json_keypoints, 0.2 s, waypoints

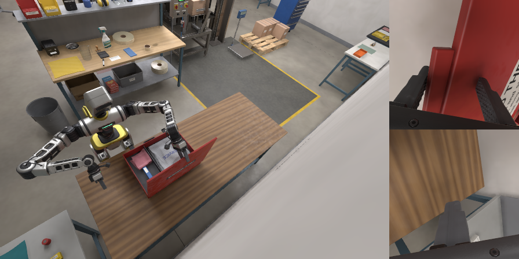R 458 -198 286, 64 -1 -76, 76 -1 64, 0. L 663 276 491, 72 0 -69, -69 0 -72, 64. Base. Camera 1022 -107 1512, -39 45 -80, 62 77 13
{"right": {"points": [380.2, -197.3, 378.0, 449.9, -198.0, 279.8, 465.2, -198.2, 292.7]}, "left": {"points": [576.7, 276.6, 574.4, 634.4, 276.1, 461.1, 692.3, 275.9, 521.6]}, "base": [0.0, 0.0, 0.000]}

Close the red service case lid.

{"right": {"points": [380.4, -197.4, 377.9, 450.0, -197.9, 279.7, 465.3, -198.1, 292.6]}, "left": {"points": [562.0, 277.6, 581.0, 621.1, 276.6, 469.5, 675.2, 276.7, 525.3]}, "base": [0.1, 0.0, 0.000]}
